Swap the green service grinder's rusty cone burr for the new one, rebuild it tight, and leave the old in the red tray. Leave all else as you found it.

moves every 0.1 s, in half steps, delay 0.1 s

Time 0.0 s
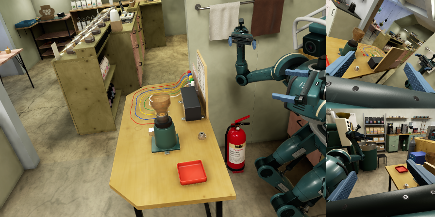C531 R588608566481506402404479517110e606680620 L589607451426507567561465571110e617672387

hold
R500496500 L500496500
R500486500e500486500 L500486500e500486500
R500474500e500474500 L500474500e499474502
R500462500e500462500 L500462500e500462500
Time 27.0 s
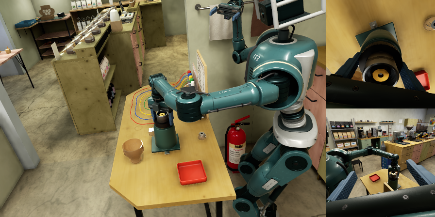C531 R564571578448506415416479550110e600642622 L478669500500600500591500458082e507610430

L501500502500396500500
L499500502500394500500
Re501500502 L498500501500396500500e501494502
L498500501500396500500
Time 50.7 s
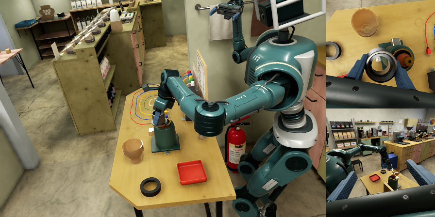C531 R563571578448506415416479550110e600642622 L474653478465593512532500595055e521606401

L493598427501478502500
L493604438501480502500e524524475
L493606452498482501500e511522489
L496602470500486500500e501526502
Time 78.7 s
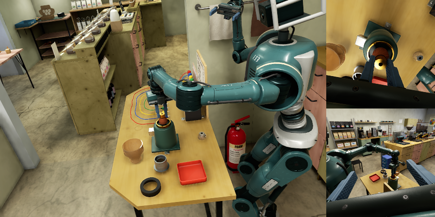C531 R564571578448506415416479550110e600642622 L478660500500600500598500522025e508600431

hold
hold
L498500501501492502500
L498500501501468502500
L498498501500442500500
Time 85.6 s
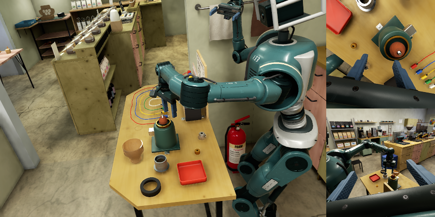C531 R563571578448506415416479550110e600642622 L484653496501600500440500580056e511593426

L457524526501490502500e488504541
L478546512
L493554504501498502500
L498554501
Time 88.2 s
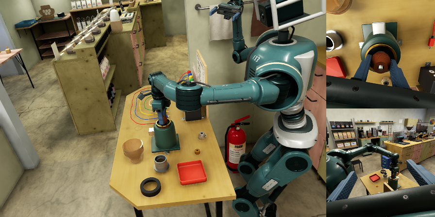C531 R563571578448506415416479550110e600642622 L479667500500600500536500593040e508600431

L500490500500608500500
L500492500500608500500
L500492500500610500500
L501492502500610500500
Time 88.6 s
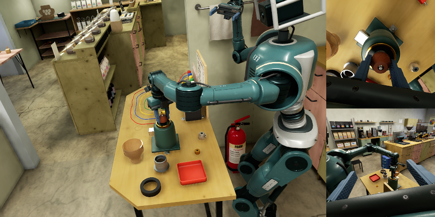C531 R563571578448506415416479550110e600642622 L478665500500600500593500538040e508601431

L501492502500610500500
L501492502500608500500e501494502
L500492500502608499500
L501492502502608499500
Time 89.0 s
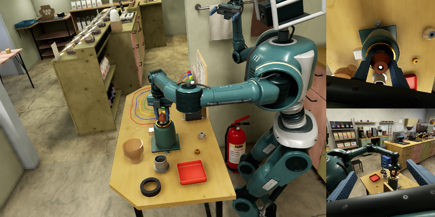C531 R563571578448506415416479550110e600642622 L478664500500600500586500449040e508602431

L501492502500608500500
L500492500500608500500
L500492500500610500500
L500494500500602500500
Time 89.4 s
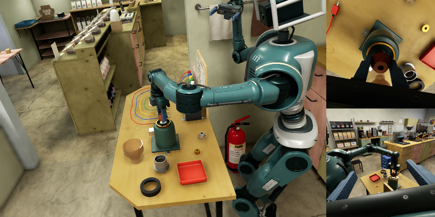C531 R563571578448506415416479550110e600642622 L478663500500600501532501405040e508603431

L502494499500586500500
L502494499500564500500e500496500
L502496499500532500500
L500496500500510500500
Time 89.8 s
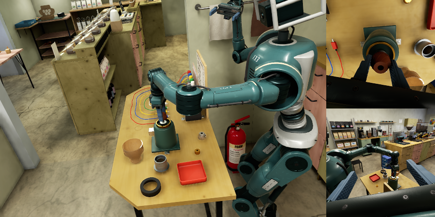C531 R563571578448506415416479550110e600642622 L478662500500600501469501405040e508603430

hold
hold
L502496499500470500500
L502494499498440501500
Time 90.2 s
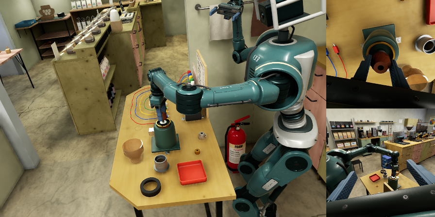C531 R563571578448506415416479550110e600642622 L478662500500600501467501406040e508603430

L500494500498416501500
L500494500500400500500e501490502
L502492499500392500500
L502492499500392500500
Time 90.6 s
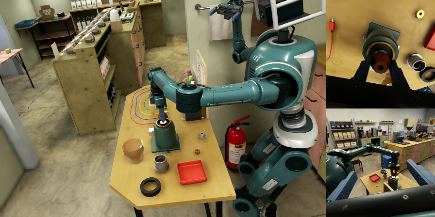C531 R563571578448506415416479550110e600642622 L478661500500600500522500403040e508602431

L500492500500392500500
L500492500500390500500e502488499
L501492502500390500500e501486504
L501492502501392502500e502488499
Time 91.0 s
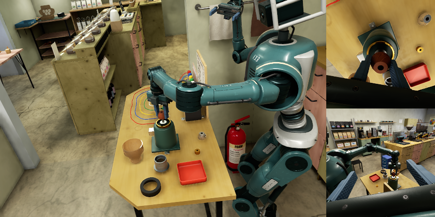C531 R563571578448506415416479550110e600642622 L478660500500600500591500459040e508599431

L501492502501392502500e502490499
L500492500500392500500e502490499
L500492500500392500500e502490499
L501492502500392500500e502490499
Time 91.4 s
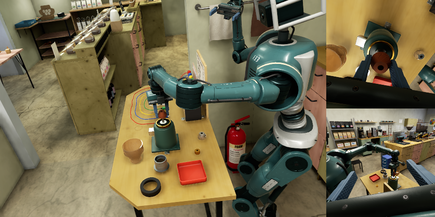C531 R563571578448506415416479550110e600642622 L478659500500600500592500538040e508598431

L501492502500390500500e502492499
L500492500500390500500e502486501
L500494500500392500500
L500494500500392500500
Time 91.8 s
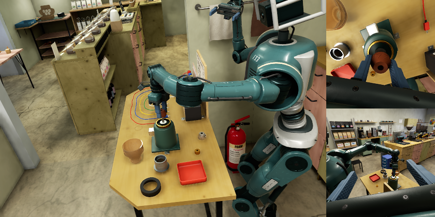C531 R563571578448506415416479550110e600642622 L478658500500600500545500589040e509596431

L500494500500392500500
L500494500500394500500
L502496499500408500500
L502496499500428500500
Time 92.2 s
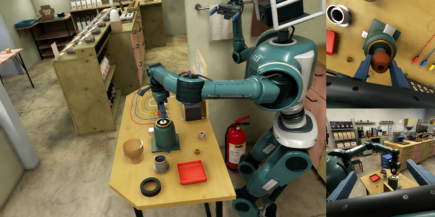C531 R563571578448506415416479550110e600642622 L478657500500600501458499591040e509594431

L500496500500458500500
hold
hold
hold
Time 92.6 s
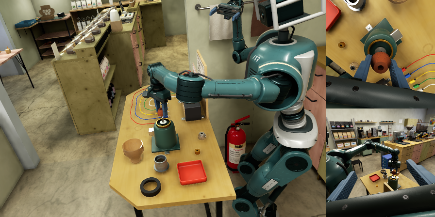C531 R563571578448506415416479550110e600642622 L478656500500600501436499577040e509593431

L502486493500502500500
L508474483500506500500
L519480462500510500500
L529498440500514500500e519494441
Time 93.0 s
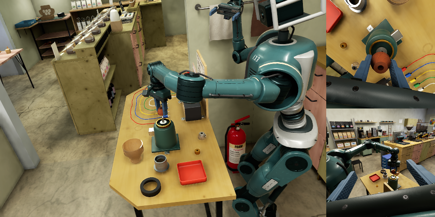C531 R563571578448506415416479550110e600642622 L479654498500600501438499578040e510592430

L539520421499520498500
L544538411499526498500
L546548409498532501500
L544554411498534501500
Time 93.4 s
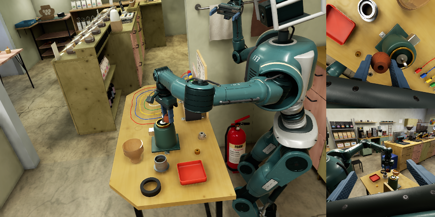C531 R563571578448506415416479550110e600642622 L487657483500600501450499587040e516594413

L543558414499534498500
L543562414499532498500
L541566416500532500500
L540566419498530501500
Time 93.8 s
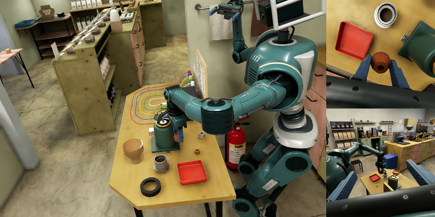C531 R563571578448506415416479550110e600642622 L497670464500600500474500596040e526602396

L536564428498524499500
L531558440499520498500
L521546457500514500500
L513532473
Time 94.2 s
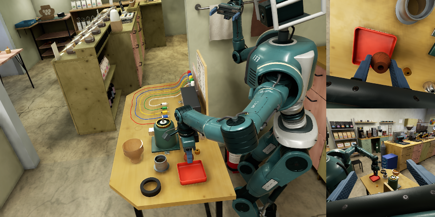C531 R563571578448506415416479550110e600642622 L504685448500600500493500600040e538609384

L506518490500502500500
L501504498
L500498500
hold
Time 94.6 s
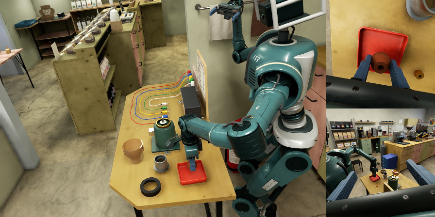C531 R563571578448506415416479550110e600642622 L506689444500600500496500600040e541610382

L498500501
L496510499
L494522500
L494534500
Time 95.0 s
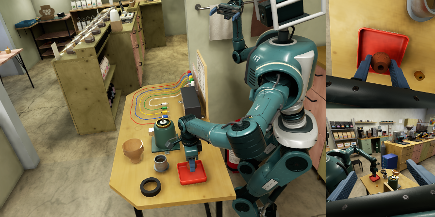C531 R563571578448506415416479550110e600642622 L505692444500600500496500600040e540611383

L496540501
L500532500
L502520499
L500512500
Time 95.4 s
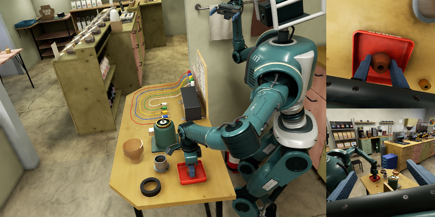C531 R563571578448506415416479550110e600642622 L505698444500600500496500600040e538612384

L500510500
hold
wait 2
L500500500500500500500
hold
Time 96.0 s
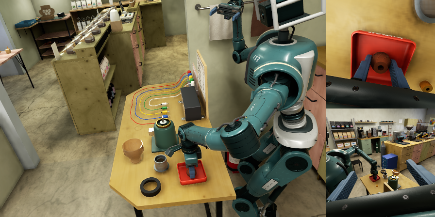C531 R564571578448506415416479550110e600642622 L505700444500600501496499600040e538612385

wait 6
L500500500500500500511
hold
hold
hold
